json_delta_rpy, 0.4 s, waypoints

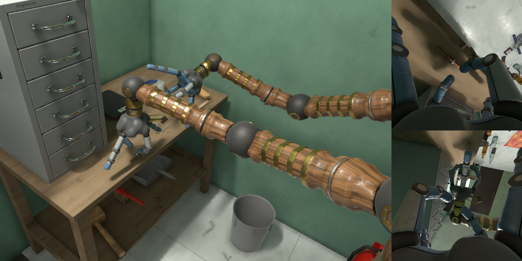R 900 -87 200, 19 92 -33, -80 34 49, 34, tips 0 -27 163, 146 0 158, 0 27 163, -146 0 158. L 903 102 55, 4 0 -100, -100 0 -4, 24, tips 0 22 163, 145 0 158, 0 -22 163, -143 0 160. Camera 240 758 860, 41 -68 -60, -82 -56 8

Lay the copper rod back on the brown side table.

{"right": {"position": {"x": 0.1, "y": 0.0, "z": 0.3}, "index": {"index_x": -0.4, "index_y": 0.0, "index_z": 0.0}, "middle": {"middle_x": -0.4, "middle_y": -0.3, "middle_z": 0.0}, "ring": {"ring_x": -0.3, "ring_y": 0.0, "ring_z": 0.4}}, "left": {"position": {"x": -36.2, "y": -0.7, "z": 65.7}, "rotation": {"roll": 0.2, "pitch": 0.3, "yaw": 0.2}, "thumb": {"thumb_x": 0.0, "thumb_y": 0.0, "thumb_z": 0.1}, "index": {"index_x": 1.6, "index_y": 0.0, "index_z": -1.0}, "middle": {"middle_x": 0.0, "middle_y": -0.1, "middle_z": -0.1}, "ring": {"ring_x": -4.2, "ring_y": 0.0, "ring_z": -4.1}}}
